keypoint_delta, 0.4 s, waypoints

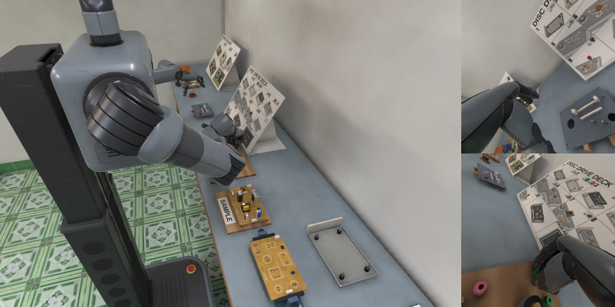R 11 686 971, 2 100 5, 49 -5 87, 6, tips 16 36 123, 25 58 124, 6 59 124, -13 40 64. L -205 581 1384, 5 92 39, -81 27 -52, 96, tips 17 13 122, 29 -106 123, 6 -107 125, -18 -107 121. Base. Camera 714, 0 60 80, 100 0 0

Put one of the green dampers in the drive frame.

R500471500503500505497501495t501510497i500494499m500496498r500500496 L501500500t500500500i500500500m500500500r500500500 B500500500
